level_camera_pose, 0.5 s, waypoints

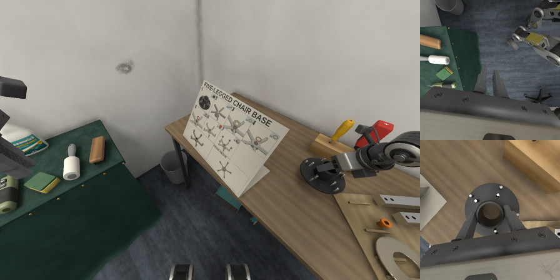R 421 421 270, -3 93 37, 100 0 9, 59. L -360 229 148, 1 100 0, 46 0 -89, 14. Base. Head 0 46. Camera 530, 0 72 69, 100 0 0
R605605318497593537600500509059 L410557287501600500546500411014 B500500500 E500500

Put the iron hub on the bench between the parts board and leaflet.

R594613323496593538599500512049
